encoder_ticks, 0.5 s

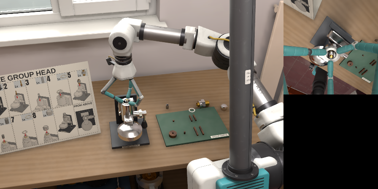R joints 134 -3 -97 63 -63 96 -25, 569 181 150, -1 -1 -100, 0 -100 1, 28, tips 0 -18 166, 20 11 167, -19 10 167. Torso joints 143. Base. Camera -351 365 928, 76 -20 -61, -27 -96 -2
3573,2019,945,2764,1336,3136,1766,28,0,-18,166,20,11,167,-19,10,167,143,0,0,2048

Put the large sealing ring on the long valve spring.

3573,2019,945,2765,1336,3136,1765,36,0,-24,166,23,13,167,-23,12,168,143,0,0,2048
